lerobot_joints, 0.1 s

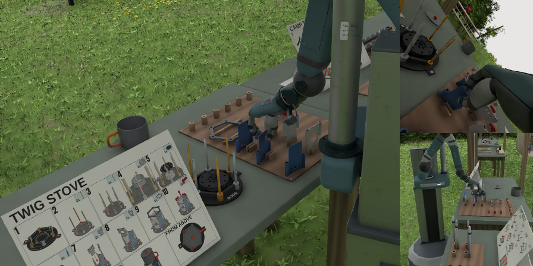R joints -75 29 139 -33 -13, 170 433 78, 17 11 -98, 8 99 12, 14, tips 15 33 124, 21 62 126, 4 62 126. Torso joints 655. Base. Camera -887 3 737, 75 45 -49, 46 -88 -10
{"j1.pos": -74.9, "j2.pos": 29.2, "j3.pos": 139.0, "j4.pos": -33.3, "j5.pos": -13.3, "grip.pos": 14, "thumb_x.pos": 14.7, "thumb_y.pos": 33.0, "thumb_z.pos": 124.1, "index_x.pos": 21.2, "index_y.pos": 61.9, "index_z.pos": 125.7, "middle_x.pos": 4.3, "middle_y.pos": 61.6, "middle_z.pos": 125.7, "t1.pos": 654.9, "forward.pos": 0.0, "left.pos": 0.0, "turn_left.pos": 0.0}

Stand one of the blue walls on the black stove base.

{"j1.pos": -74.9, "j2.pos": 29.3, "j3.pos": 138.9, "j4.pos": -33.2, "j5.pos": -13.3, "grip.pos": 15, "thumb_x.pos": 14.7, "thumb_y.pos": 32.6, "thumb_z.pos": 124.2, "index_x.pos": 21.2, "index_y.pos": 62.1, "index_z.pos": 125.0, "middle_x.pos": 4.3, "middle_y.pos": 61.5, "middle_z.pos": 125.8, "t1.pos": 654.9, "forward.pos": 0.0, "left.pos": 0.0, "turn_left.pos": 0.0}
